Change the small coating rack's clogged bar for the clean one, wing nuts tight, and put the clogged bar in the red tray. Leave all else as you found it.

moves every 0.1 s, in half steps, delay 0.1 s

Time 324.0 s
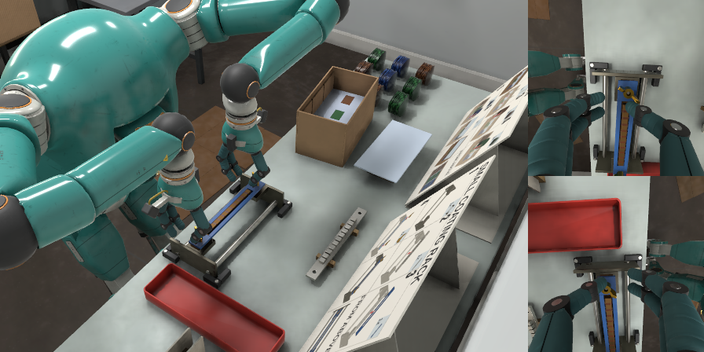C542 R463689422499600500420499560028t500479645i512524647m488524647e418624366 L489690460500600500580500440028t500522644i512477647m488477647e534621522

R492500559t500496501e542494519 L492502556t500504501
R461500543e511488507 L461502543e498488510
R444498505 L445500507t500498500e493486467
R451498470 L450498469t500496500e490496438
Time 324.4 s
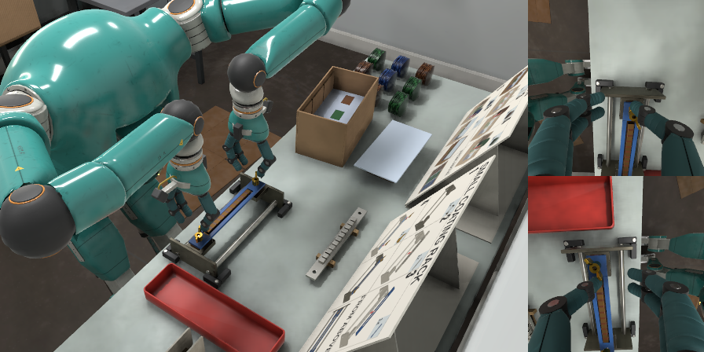C542 R460689432500600500419500559035t500472646i512524647m488524647e421623367 L487690470500600500580500440035t500529646i512477647m488477647e534619525

R481502446t500504499 L481500446e491506442
R516500442 L515498440t500497500
R545502467 L543500467
R555502500t500498501 L555502500
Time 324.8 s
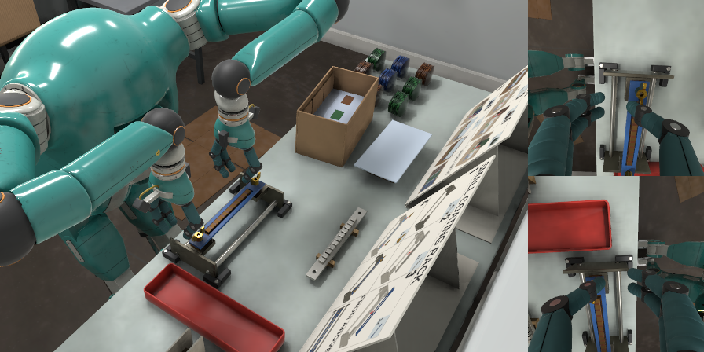C542 R458689422500600500420500559029t500478644i512524647m488524647e413623364 L484690459500600500580500440029t500522645i512477647m488477647e533621517

R541500536t500496501 L544502536t500503500
R516498557t500495502 L518500558t500504500
R483498554t500497501 L481500555t500503500
R453500534 L452500533
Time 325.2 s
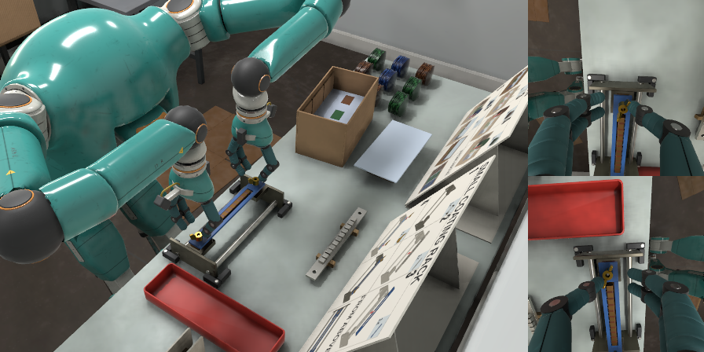C542 R464689429499600500420500560035t500472646i512524647m488524647e423624368 L491690467500600500580500440033t500527646i512477647m488477647e534621528

R445500494t500503499 L445500491
R460500458t500504499e435492476 L460500458t500499500e490494435
R492500444t500505499 L495500444
R526500450 L527500451
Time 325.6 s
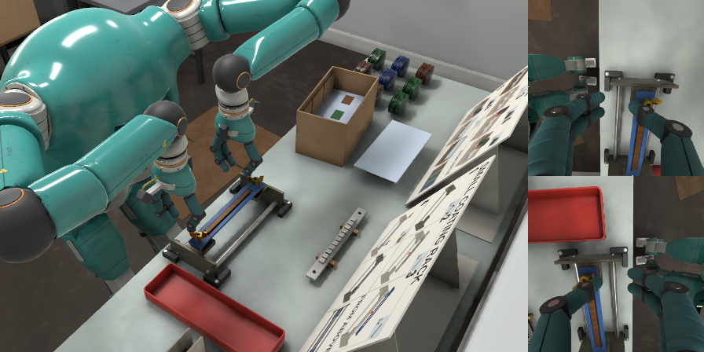C542 R455689426500600500419500559032t500475645i512524647m488524647e414623364 L482690464500600500580500440032t500526646i512477647m488477647e533620517

R549502480 L547500484
R550502513t500499500 L551500514
R530500530t500499500 L530500530
R509498529t500499500 L507500530
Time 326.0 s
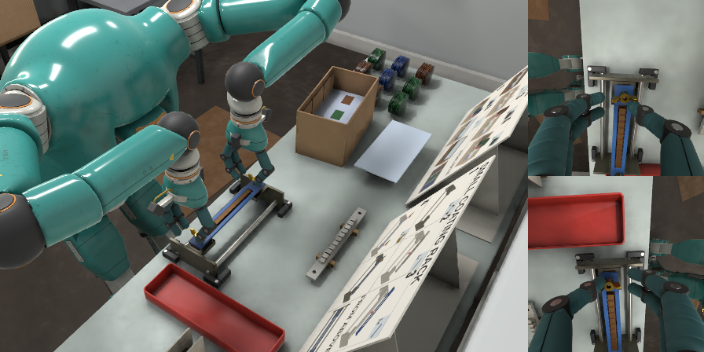C542 R464689424499600500420499559031t500476645i512524647m488524647e420624366 L491690462500600500580500440032t500525646i512477647m488477647e534621523

R500500513t500499500 L499502511
R502504493 L504504492
R508510478 L508508478
R509512474 L509512474
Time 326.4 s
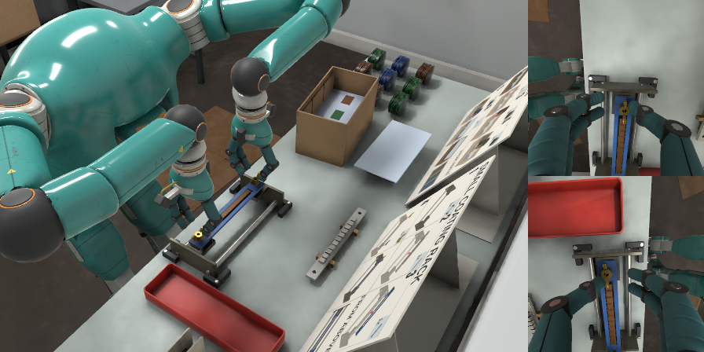C542 R465690425500600500420500559032t500475645i512524647m488524647e420625366 L492690463500600500580500440032t500525646i512477647m488477647e534622523

R506508482 L506508482
hold
L500500500
R500500500
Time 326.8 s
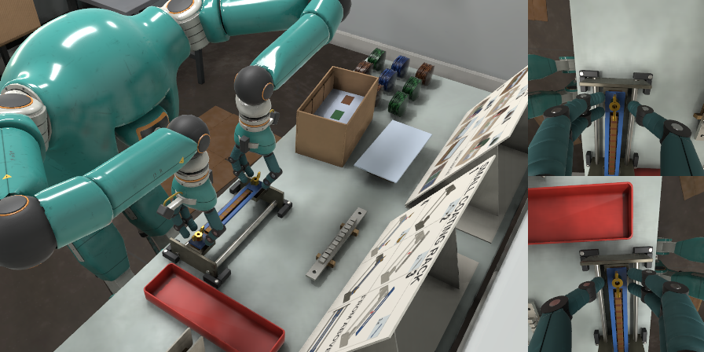C542 R466691422500600500420500559032t500475645i512524647m488524647e419626366 L493691460500600500580500440032t500525646i512477647m488477647e534623522

Rt500504500i500496500m500496500 Lt500496500i500504500m500504500
Rt500505500i500495500m500495500 Lt500495500i500505500m500505500
Rt500505500i500495500m500495500 Lt500495500
Rt500505500i500495500m500495500 Lt500495500i500505500m500505500
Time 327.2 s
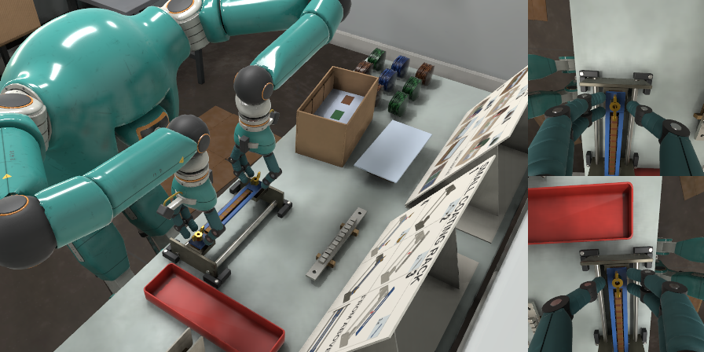C542 R466691422500600500420500559025t500478645i512521647m488521647e419626366 L493692460500600500580500440025t500522646i512480647m488480647e534623522

Rt500505500i500495500m500495500 Lt500495500i500505500m500505500
Rt500505500i500495500m500495500 Lt500495500i500505500m500505500
Rt500505500i500495500m500495500 Lt500495500i500505500m500505500
Rt500505500i500495500m500495500 Lt500495500i500505500m500505500
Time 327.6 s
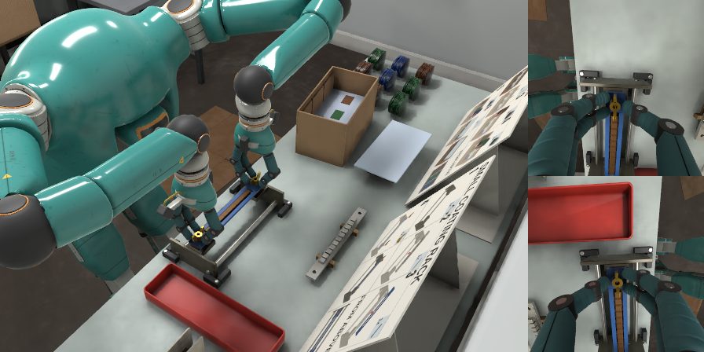C542 R466691422500600500420500559014t500484645i512515647m488515647e419626366 L493692460500600500580500440014t500516645i512485647m488485647e534623522

Rt500505500i500495500m500495500 Lt500495500i500505500m500505500
Rt500502500i500494500m500494500 Lt500499500i500505500m500505500
Rt500499500i500494500m500494500 Li500501500m500505500
Rt500503499i500498499m500497499 Lt500496499i500502499m500502499
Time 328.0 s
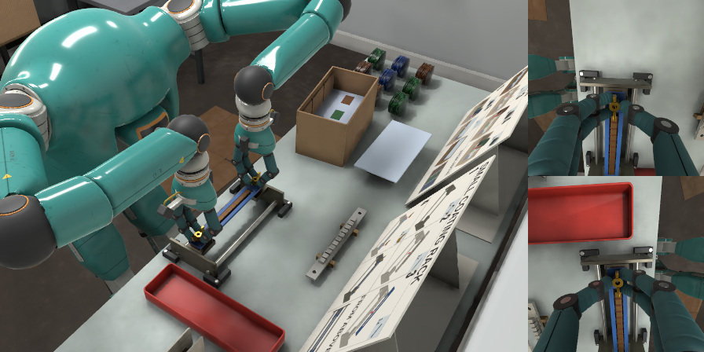C542 R466691422500600500420500559007t500487646i512511647m488511647e419626366 L493692460500600500580500440008t500514646i512489647m488489647e534623522

Rt500509496i500496497m500496497 Lt500491497i500504498m500503498
Rt500514494i500494496m500494496 Lt500488495i500507497m500505497
R500500500500494500500 L500500500500494500500t500491496i500506497
R500498500500460500500i500492497m500492497 L500498500500460500500i500507498
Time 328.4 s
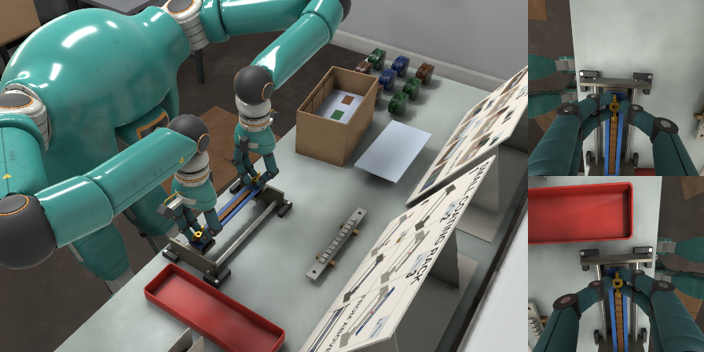C542 R466691422500600500419500559005t500488645i512511646m488511646e419626366 L493692460500600500580500441006t500512646i512489647m488490646e534623522

R500498503500424500500t500510496e500498500 L498498501500424500500e497486500
R500498503500408500500 L500498503499408498500m500506498
R500496503501410502500 L500496503499410498500t500490496i500508497
R498492501501436502500 L500492500500436500500t500489495i500509496m500507497
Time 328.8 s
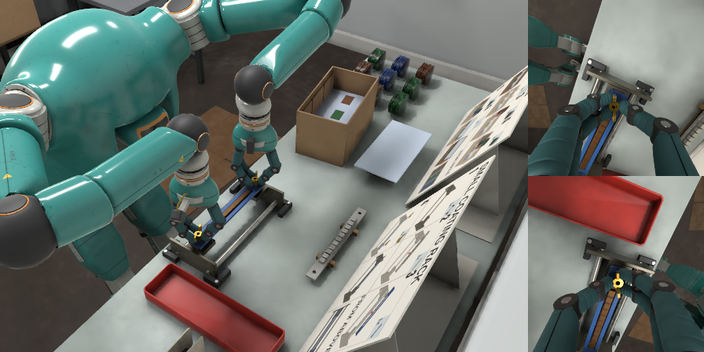C542 R466691422500600500400500509005t500489645i512511646m488511647e419626365 L493691460500600500600500491006t500512645i512489647m488490646e534620522

R500488500500468500500 L500488500500468500500m500508497
R500484500500488500500 L500482500500488500500
R502482499 L502482499500498500500
R516486491500506500500 L511486488500506500500
